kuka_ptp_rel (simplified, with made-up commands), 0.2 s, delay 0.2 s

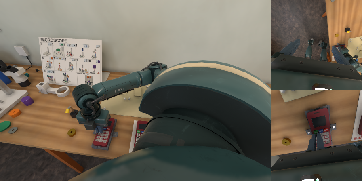R joints 51 51 -67 127 -113 97 133, 340 -187 824, 0 0 -100, -90 -43 0, 5. L joints 121 24 -98 83 -63 98 -122, 471 96 1120, 0 0 -100, 0 -100 0, 110. Torso joints 352. Base. Head -57 43. Camera 74 -69 1286, 40 -61 -68, -84 -55 0

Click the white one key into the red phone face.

R: PTP_REL {A1 1.27, A2 0.28, A3 0.75, A4 0.54, A5 1.44, A6 1.05, A7 -1.36}
R: GRIP(7.5)
L: PTP_REL {A1 0.08, A2 0.12, A3 0.04, A4 0.20, A5 0.03, A6 0.00, A7 0.09}
